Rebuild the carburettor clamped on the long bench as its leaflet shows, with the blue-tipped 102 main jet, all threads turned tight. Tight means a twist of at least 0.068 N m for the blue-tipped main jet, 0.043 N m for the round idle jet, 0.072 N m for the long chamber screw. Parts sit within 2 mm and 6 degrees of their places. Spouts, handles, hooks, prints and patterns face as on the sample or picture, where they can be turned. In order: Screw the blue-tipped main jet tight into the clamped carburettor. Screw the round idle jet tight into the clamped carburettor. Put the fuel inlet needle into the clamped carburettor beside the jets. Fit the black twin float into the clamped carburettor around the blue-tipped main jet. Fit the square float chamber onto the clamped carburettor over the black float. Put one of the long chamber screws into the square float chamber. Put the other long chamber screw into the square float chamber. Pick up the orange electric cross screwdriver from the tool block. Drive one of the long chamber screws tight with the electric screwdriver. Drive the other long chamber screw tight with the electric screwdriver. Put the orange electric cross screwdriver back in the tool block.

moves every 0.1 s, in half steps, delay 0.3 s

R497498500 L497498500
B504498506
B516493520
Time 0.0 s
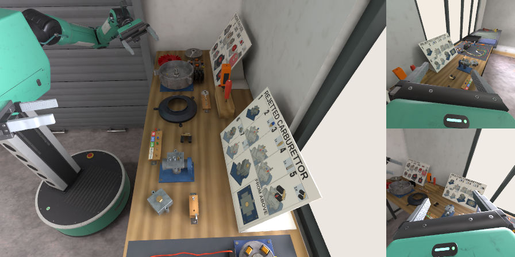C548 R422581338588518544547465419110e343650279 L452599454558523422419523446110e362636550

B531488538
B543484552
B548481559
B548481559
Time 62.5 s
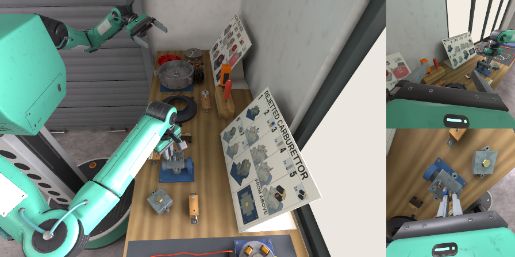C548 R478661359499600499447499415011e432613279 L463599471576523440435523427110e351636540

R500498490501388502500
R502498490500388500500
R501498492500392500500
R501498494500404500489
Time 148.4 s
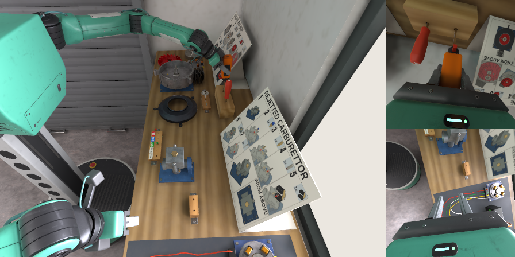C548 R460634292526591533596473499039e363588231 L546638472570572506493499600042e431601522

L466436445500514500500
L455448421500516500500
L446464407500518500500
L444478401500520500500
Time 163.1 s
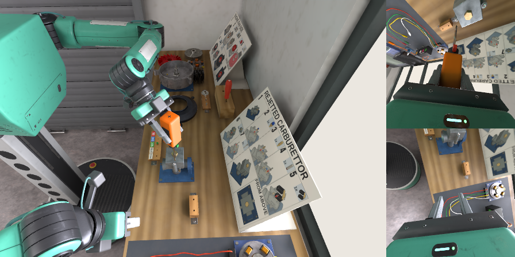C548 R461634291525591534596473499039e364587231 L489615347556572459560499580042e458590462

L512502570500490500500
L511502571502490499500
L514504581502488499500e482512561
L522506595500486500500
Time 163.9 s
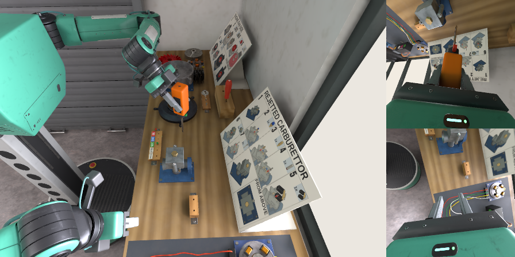C548 R460634292526591534596473499039e363588231 L496614382563571469545499589042e452592490

L541508605500484500500
L545508605500484500500
L548506605500482500500
L550506601500482497500
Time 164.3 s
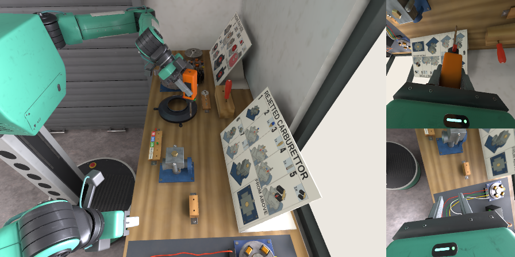C548 R460634292526591533596473499039e363588231 L504616405566571477534499594042e444593506

L553506598500484497500
L556506596500484500500
L558506595500484500500
L556506586500484500500
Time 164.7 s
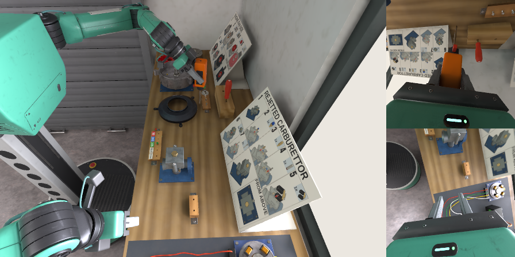C548 R460634292526591533596473499039e363588231 L513618425568572484524499597042e436593518

L553504578500486500500
L544502562502490499500
L538504554500490497500
L544510557499488498500
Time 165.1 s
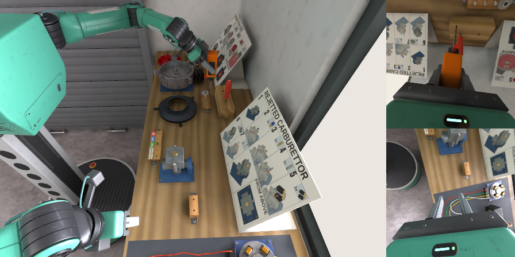C548 R460634292526591533596473499039e363588231 L527620447570571493511499599042e431594523

L551516567500486500500
L550530565500486500500
L539542556502488499500
L522540534502492499500
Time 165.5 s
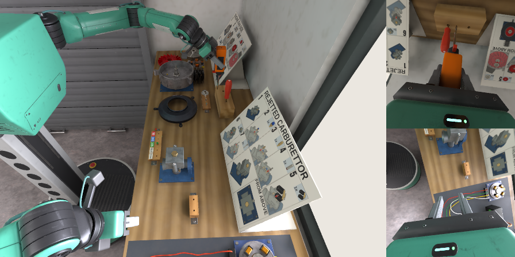C548 R460634292526591533596473499039e363588231 L535622458570571498504499600042e430594524

L507528512499494498500
L498512501
hold
hold
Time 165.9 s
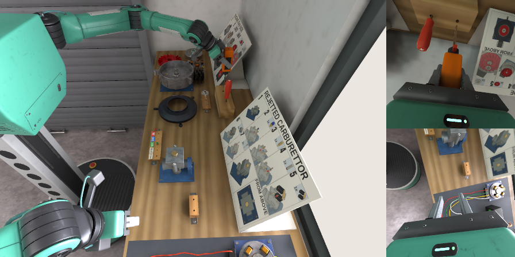C548 R461634292525591533596473499039e363588231 L546631472570571505494499600042e431597522

hold
hold
hold
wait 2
L497496500
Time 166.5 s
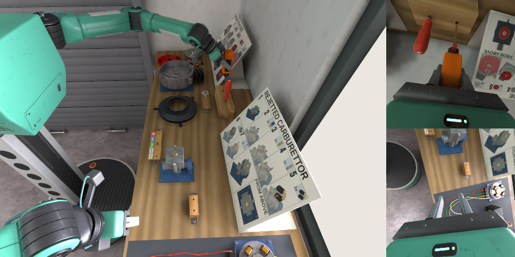C548 R460634292526591533596473499039e363588231 L546633472570571506493499600042e431598522

hold
L497496500
hold
L496500501
L496506501
L496514501
L496520501
L496526501
L497534503
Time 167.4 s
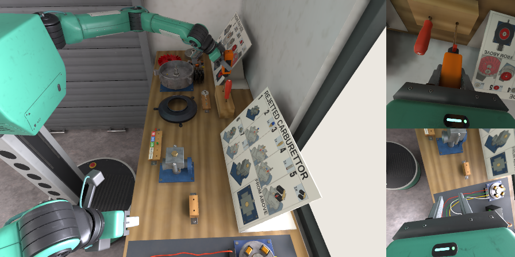C548 R460634292526591533596473499039e363588231 L546634472570571506493499600042e431598522

L497542500
L497546500
L497540500
L496528501500500500500
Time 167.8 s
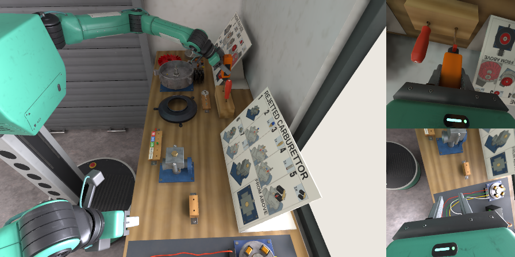C548 R460634292526591533596473499039e363588231 L545640472570571506493499600042e430601522

L497516500
L497510500
L496506501
hold
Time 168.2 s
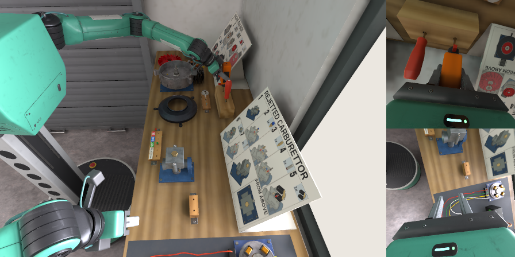C548 R461634292525591533596473499039e363588231 L546649472570571506493499600042e430605521

hold
L498498501500500500524
hold
hold
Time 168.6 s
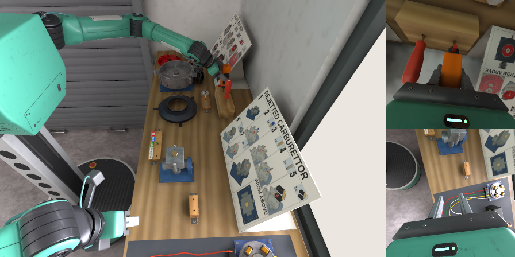C548 R460634292526591533596473499039e363588231 L546651472570571506493499600042e430605521

hold
L496498501
L490496500
L480494501
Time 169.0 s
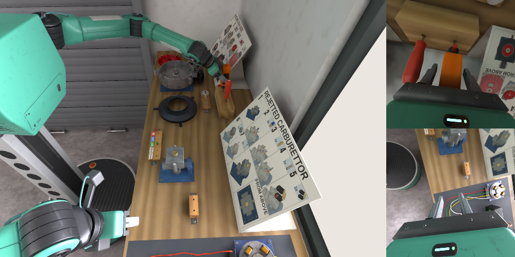C548 R460634292526591533596473499039e363588231 L546651472570571506493499600066e430605521

L464490500
L450482499
L436472497
L431464497
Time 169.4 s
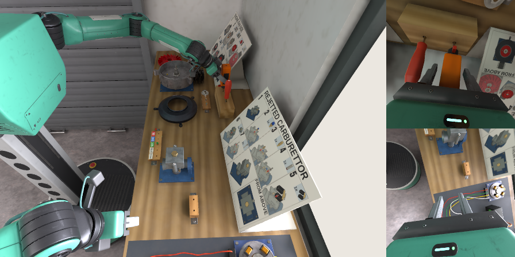C548 R461634292525591533596473499039e363588231 L543650472570571506493499600066e429605522

L438462499
L450464499
L465474498
L478484498
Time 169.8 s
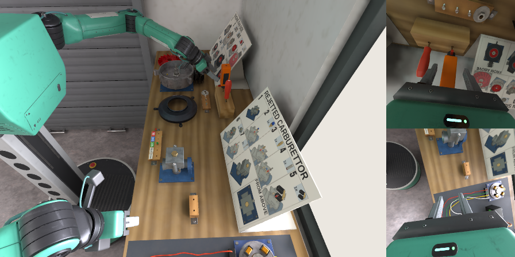C548 R460634292526591533596473499039e363588231 L530644471571571506493499600066e423603529

L488492502
hold
hold
hold
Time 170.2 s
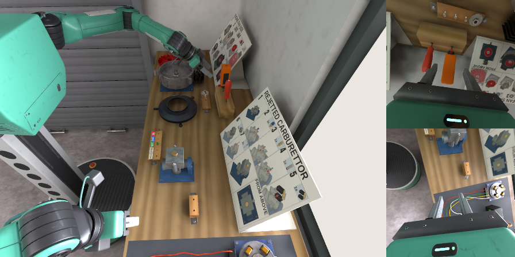C548 R460634292526591533596473499039e364588231 L523640470570571506493499600066e419601533

hold
hold
hold
hold
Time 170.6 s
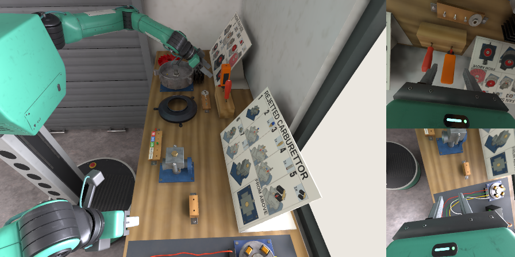C548 R460634292526591533596473499039e364588231 L523640471570571506493499600066e419601533

hold
hold
hold
hold
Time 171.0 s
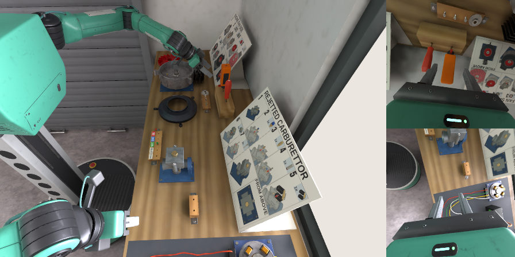C548 R460634292526591533596473499039e364588231 L523640471570571506493499600066e419601533

done
